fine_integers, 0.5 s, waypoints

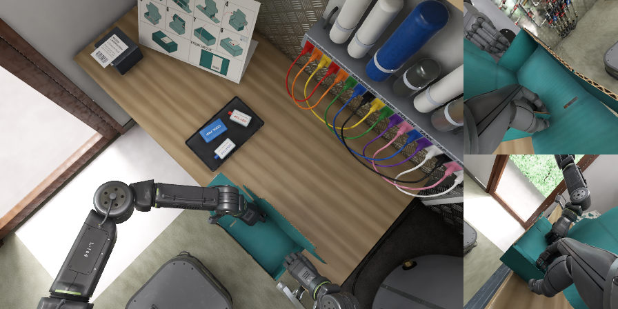R 527 -110 84, 4 1 -100, 1 100 2, 26, tips 13 19 104, 18 58 104, 4 58 104, -10 60 102, -23 62 91. L 548 106 13, 13 19 -97, -12 98 17, 0, tips 10 -32 105, 19 -41 100, 4 -42 97, -5 -104 97, -24 -88 86. Base. Camera 492 118 1059, 16 15 -98, 70 -72 0
52734,-11008,8426,133,30986,235,2648,1263,1922,10424,1753,5840,10450,356,5821,10403,-1031,6001,10199,-2262,6160,9124,54845,10649,1263,-1582,29838,2733,0,1003,-3156,10488,1910,-4108,10025,380,-4163,9724,-547,-10362,9694,-2366,-8794,8570,0,0,0

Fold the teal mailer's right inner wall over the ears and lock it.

52771,-11170,6567,127,31048,64,3191,1257,1965,10438,1844,6311,10612,245,6404,10732,-1026,5935,10193,-2271,6153,9128,54469,10701,191,-1434,30038,2927,0,2780,-6354,8775,1607,-3016,9354,440,-3344,9183,-137,-9693,9977,-2358,-8814,8563,-4,-5,-4
